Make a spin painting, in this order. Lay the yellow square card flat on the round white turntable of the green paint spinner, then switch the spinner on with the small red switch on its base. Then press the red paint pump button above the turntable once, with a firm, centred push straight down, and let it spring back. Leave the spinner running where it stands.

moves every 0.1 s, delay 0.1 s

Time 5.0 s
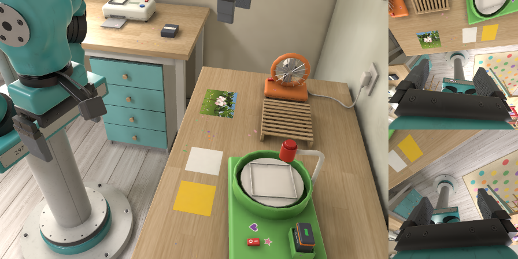C542 R453592347500600500451500413094 L527579445500600500451500413094

hold
R501500500
R503502501500500499500
R507506503501501498500
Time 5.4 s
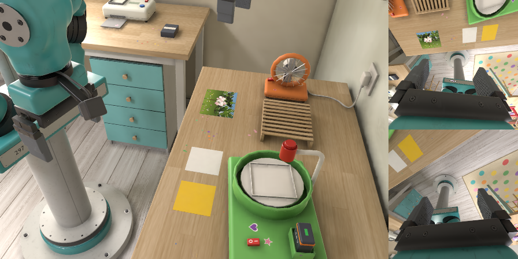C542 R453592347500600500451500413094 L527579445500600500451500413094

R512509506502502496500
R517513508502503495500
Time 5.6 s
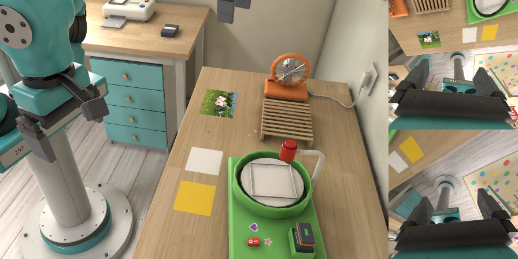C542 R455594348502600501450502413094 L527579445500600500451500413094

R521516510502504493500
R525520512503504492500
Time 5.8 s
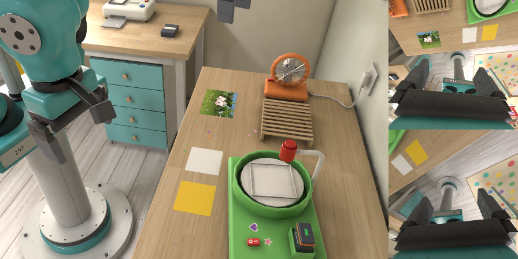C542 R459597350506600503448505415094 L527579445500600500451500413094

R527521514504505491500
R531524516505507490500
